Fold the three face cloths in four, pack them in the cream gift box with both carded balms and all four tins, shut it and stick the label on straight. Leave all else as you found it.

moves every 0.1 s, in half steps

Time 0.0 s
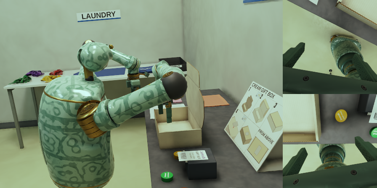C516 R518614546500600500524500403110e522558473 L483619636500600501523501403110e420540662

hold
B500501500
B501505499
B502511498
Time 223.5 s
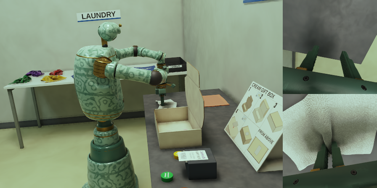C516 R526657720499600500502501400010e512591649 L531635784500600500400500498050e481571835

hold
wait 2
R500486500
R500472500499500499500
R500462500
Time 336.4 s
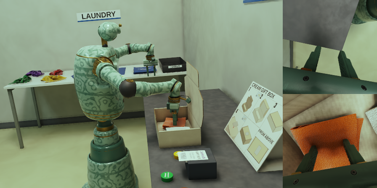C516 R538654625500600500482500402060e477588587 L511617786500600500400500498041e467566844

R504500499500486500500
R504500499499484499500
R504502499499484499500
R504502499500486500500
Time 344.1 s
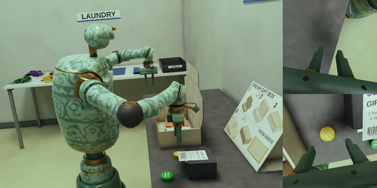C516 R531638533500600500501500400069e484584478 L505613689500600500400500498030e451568736

R503576503
R501570499
R501564499
R500558500
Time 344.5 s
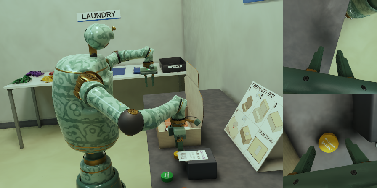C516 R532653534500600500501500400069e484592480 L505613689500600500400500498030e451568736

R499536499
hold
L497500500
hold
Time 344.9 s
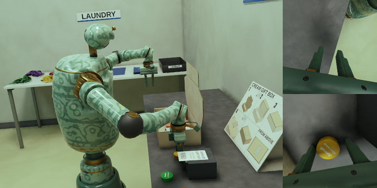C516 R532658533500600500502500400069e483594480 L505613689500600500400500498030e451568736

R500498500500500500495
hold
R499500501500500500495
R499500501
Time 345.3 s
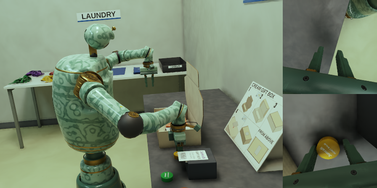C516 R532658534500600500501500400059e483594480 L505613689500600500400500498030e451568736

R499498501500500500495
R500498500
R500500500500500500495
hold
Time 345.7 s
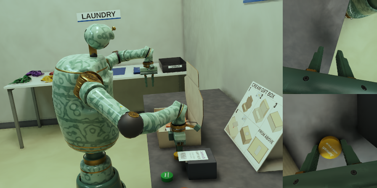C516 R532658534500600500501500400049e483594480 L505613689500600500400500498030e451568736

R499500499500500500495
hold
R500498500500500500495
R500498500500500500504
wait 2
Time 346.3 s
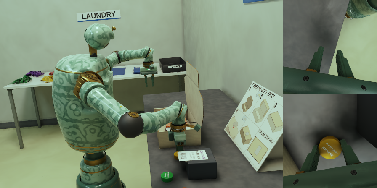C516 R532658534500600500501500400048e483594480 L505613689500600500400500498030e451568736

R499470501
R499440501
R497428503500498500500
R496432504
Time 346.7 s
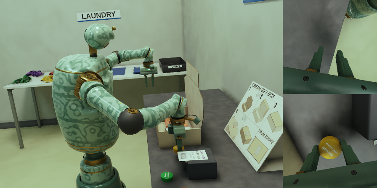C516 R532648534501600500502500400048e484589479 L505613689500600500400500498030e451568736

R495438510
R494442520
R490444545
R487446569
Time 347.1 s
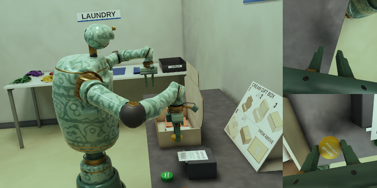C516 R530636539500600500502500400048e487583480 L505613689500600500400500498030e451568736

R485456587
R483468597
R482480601
R483492600e552498572
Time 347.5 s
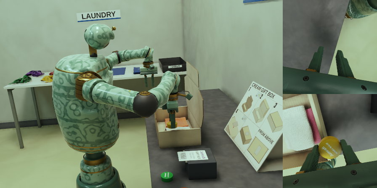C516 R527628559500600500502500400048e499578492 L505613689500600500400500498030e451568736

R482498601e548504578
R482500604
R483498605
R483500605
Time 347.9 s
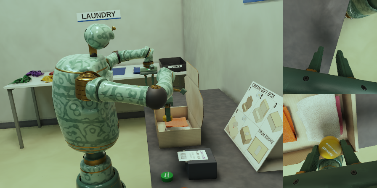C516 R524628581500600499502499400048e509577510 L505613689500600500400500498030e451568736

R483500603e529500593
R485498598e520504590
R486498591
R487500586
